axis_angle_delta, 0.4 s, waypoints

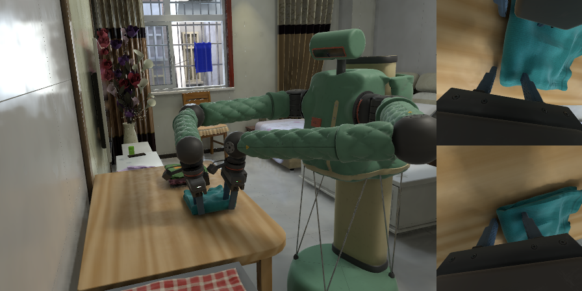R 813 53 28, -16 -14 -98, -25 -95 17, 51. L 710 80 28, 7 -20 -98, -27 -95 17, 52. Camera 1297 999 493, -50 -83 -24, -85 53 -5

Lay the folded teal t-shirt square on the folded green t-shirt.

right position: 0.0 -0.1 -1.0; rotation: -0.98 0.17 -0.06 0.1
left position: 0.0 0.0 -1.0; rotation: -0.44 -0.89 0.13 0.1
